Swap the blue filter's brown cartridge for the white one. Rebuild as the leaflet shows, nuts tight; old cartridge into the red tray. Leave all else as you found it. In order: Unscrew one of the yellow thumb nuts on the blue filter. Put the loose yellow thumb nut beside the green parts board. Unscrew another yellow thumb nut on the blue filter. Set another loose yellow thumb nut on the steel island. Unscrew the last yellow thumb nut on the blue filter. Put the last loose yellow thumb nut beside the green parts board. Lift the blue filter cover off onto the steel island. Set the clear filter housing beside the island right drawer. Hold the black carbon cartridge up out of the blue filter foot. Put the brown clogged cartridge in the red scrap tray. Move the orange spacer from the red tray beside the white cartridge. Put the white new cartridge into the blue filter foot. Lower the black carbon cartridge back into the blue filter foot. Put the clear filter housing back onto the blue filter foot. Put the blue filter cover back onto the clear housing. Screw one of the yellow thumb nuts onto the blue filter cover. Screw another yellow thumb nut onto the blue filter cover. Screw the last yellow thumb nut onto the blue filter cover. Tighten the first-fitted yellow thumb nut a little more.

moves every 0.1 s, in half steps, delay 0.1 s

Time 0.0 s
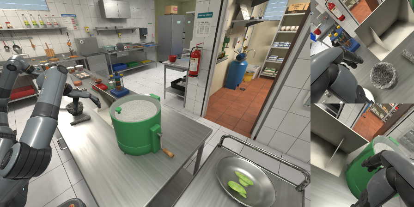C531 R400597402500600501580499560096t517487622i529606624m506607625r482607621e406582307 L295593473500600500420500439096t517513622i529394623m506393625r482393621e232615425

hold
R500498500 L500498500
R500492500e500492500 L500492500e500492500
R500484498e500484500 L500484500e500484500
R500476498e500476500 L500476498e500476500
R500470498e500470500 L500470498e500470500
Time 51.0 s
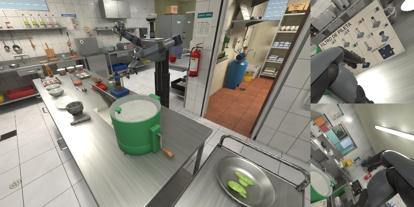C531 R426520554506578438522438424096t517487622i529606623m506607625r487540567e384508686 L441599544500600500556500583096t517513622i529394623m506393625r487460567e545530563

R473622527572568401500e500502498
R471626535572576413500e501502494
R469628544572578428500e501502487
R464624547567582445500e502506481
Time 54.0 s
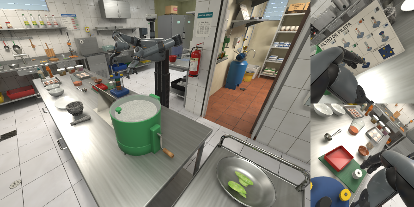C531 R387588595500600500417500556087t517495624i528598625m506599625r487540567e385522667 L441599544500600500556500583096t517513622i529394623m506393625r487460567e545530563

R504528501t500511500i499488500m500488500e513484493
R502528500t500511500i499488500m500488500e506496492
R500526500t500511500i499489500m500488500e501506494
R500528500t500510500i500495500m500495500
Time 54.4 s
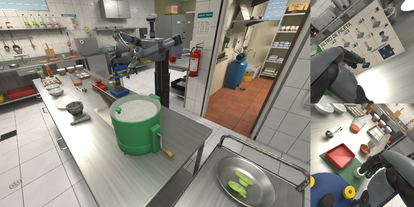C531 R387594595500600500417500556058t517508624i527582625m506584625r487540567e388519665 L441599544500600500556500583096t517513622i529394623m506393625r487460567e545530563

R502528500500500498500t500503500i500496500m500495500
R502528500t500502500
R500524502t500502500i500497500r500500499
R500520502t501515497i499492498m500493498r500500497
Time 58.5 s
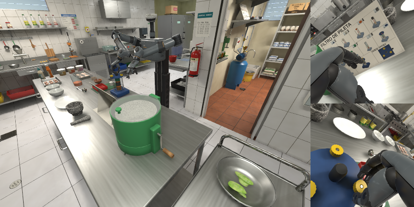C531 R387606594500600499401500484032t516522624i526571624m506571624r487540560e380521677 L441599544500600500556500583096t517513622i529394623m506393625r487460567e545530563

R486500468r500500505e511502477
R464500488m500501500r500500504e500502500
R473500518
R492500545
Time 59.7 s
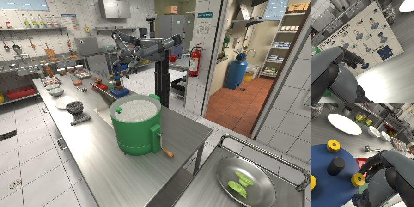C531 R390606596500600500401500487040t516521624i527579625m506575624r487540566e381520676 L440598544500600500557500582096t517513622i529394623m506393625r487460567e545530563

R479500454i499493500 L505500497
R446502478i500498500m500492499
R453500517i500501500m500497500e486496530
R479500550e485486542 L495498505
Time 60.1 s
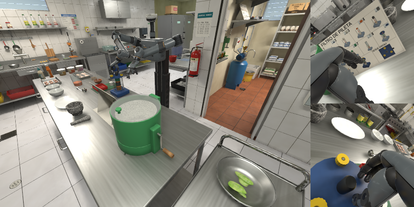C531 R385606588500600501401500486035t517521624i526571625m506573624r487540566e382523672 L442599543500600500556500583096t517513622i529394623m506393625r487460567e546530563

R489498558m500501500
R487500560 L499498504
R517500547t494508499 L497500505500502500500
R552500523t496508499 L493500504
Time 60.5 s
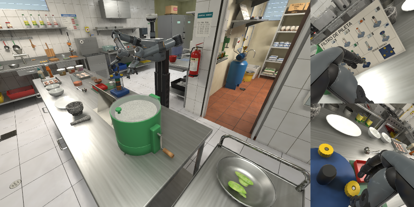C531 R384606600500600500401500486039t517517624i526573625m506573624r487540566e379520681 L442599543500600500556500583096t517513622i529394623m506393625r487460567e546530563

R550500484t499502500
R528500452t501500500e518500455 L505502495
R518500436 L507502494
R512500438t501499500i499492499 L507502494
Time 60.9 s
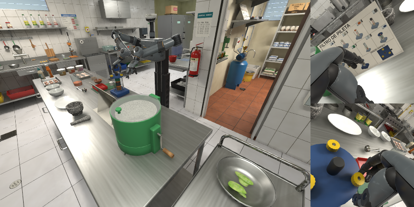C531 R390606596500600500401500487039t516521624i527580625m506574624r487540566e381520677 L440599544500600500557500582096t517513622i529394623m506393625r487460567e545530563

R479500454i499493499 L505500497500498500500
R446500478i500499500m500492499
R453500517m500497500
R478500548e483490543 L495498505
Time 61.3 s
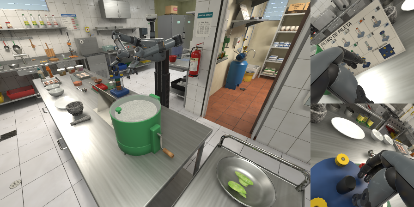C531 R385606588500600501401500486035t516521624i526572625m506573624r487540566e382523672 L442599543500600500556500583096t517513622i529394623m506393625r487460567e545530563

R489498558m500501500e486484546
R489500560 L499498504
R519500547t494508499
R552500523t496509499 L493498504500502500500
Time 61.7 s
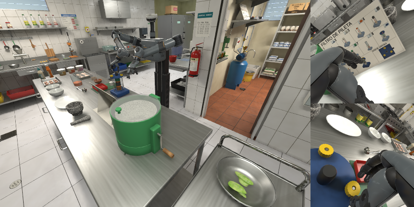C531 R385606601500600500401500486038t517519624i526573625m506573624r487540566e379520682 L442599544500600500556500583096t517513622i529394623m506393625r487460567e545530563

R548500485t499502500 L496500499
R526500453t501500500 L503502495
R518500436e521504450 L507502494
R517500439t501499500i499492499 L507502494
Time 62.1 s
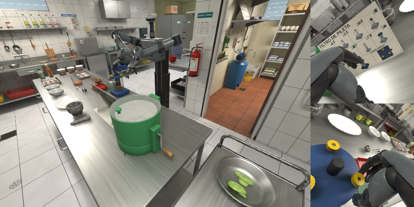C531 R390606595500600500401500487040t516521623i526577625m506577625r487540566e382521674 L440599544500600500557500582096t517513622i529394623m506393625r487460567e545530563

R499500459i499494499 L507500496500498500500
R477500489i500499500m500492499 L506500499
R474498520m500494499
R485500540m500499500 L495498505
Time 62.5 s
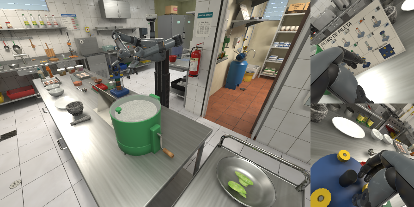C531 R389605590500600501401500486035t517521623i526572624m506573624r487540566e383522671 L442599543500600500556500583096t517513622i529394623m506393625r487460567e546530563

R493500530i500501500
R498500511
R502500500 L500502498
L501502498
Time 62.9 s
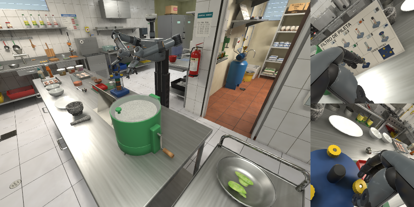C531 R387606595500600500401500486036t517521623i526573625m506573624r487540566e380521676 L441598544500600500556500583096t517513622i529394623m506393625r487460567e545530563

R501500496 L502500500
R504500481
R504500464
R484500467
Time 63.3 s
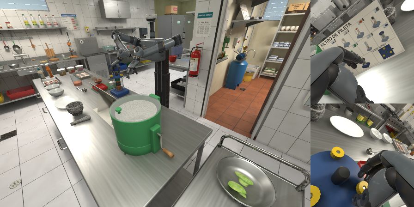C531 R388606591500600500401500486036t517521623i526573625m506573624r487540566e382522673 L441598544500600500556500583096t517513622i529394623m506393625r487460567e545530563

R465500483e500500500
R475500516
R492498545
R493498559
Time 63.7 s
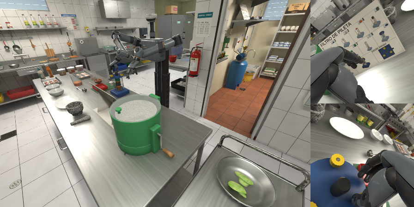C531 R384606592501600500401500485038t521519624i526573625m506573625r487540566e380521676 L441599543500600500556499583096t517513622i529394623m506393625r487460567e545530563

R489500560
R517500545t494507499
R551502523t496508499e506490492 L495500503500502500500
R548502487t499502500e515494468
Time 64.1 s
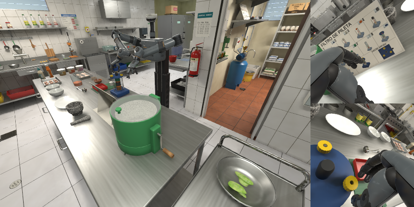C531 R387605601500600500401500486037t516520623i526573625m506573625r487540566e378520682 L441598544500600500556500583096t517513622i529394623m506393625r487460567e545530563

R528500452t501500500e517502457
R518498436i500497500
R511500440i499492499 L505500495
R479500455i499494499 L505500497500498500500
